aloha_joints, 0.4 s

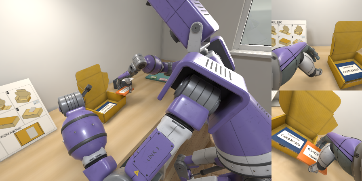R joints 88 40 -54 121 37 -98 62, 529 -119 106, 2 0 -100, 100 -3 2, 70, tips 15 2 124, 21 87 125, 4 88 125, -12 87 121. L joints 57 45 -7 113 59 -70 42, 566 212 141, 16 -56 -81, -99 -9 -13, 32, tips 15 -23 124, 24 -70 125, 6 -70 125, -10 -40 66. Torso joints 355. Base. Camera 55 566 516, 44 -77 -45, -88 -48 -4
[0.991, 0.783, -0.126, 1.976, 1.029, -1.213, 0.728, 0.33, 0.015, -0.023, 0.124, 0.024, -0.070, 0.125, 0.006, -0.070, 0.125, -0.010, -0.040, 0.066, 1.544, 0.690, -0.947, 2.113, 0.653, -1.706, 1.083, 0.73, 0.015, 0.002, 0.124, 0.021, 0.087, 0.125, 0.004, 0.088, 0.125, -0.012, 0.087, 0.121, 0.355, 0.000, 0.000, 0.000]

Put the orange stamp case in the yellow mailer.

[0.989, 0.783, -0.125, 1.975, 1.030, -1.211, 0.726, 0.34, 0.015, -0.023, 0.124, 0.024, -0.070, 0.125, 0.006, -0.071, 0.125, -0.010, -0.040, 0.066, 1.640, 0.397, -1.044, 1.846, 0.559, -1.695, 1.082, 0.58, 0.015, 0.019, 0.124, 0.021, 0.078, 0.125, 0.004, 0.083, 0.125, -0.012, 0.085, 0.121, 0.355, 0.000, 0.000, 0.000]
